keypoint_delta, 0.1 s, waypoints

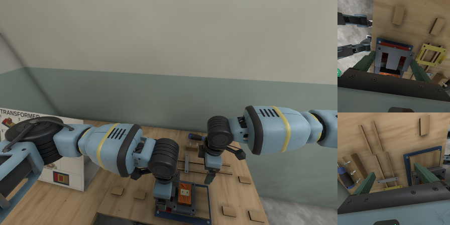R 153 476 250, 1 100 -1, -16 0 -99, 106. L -12 482 170, 0 100 0, 15 0 99, 95. Head 0 38. Camera 565, 0 62 79, 100 0 0

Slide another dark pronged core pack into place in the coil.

R517499535501499503500501503 L499500500501500490503500510 E498504
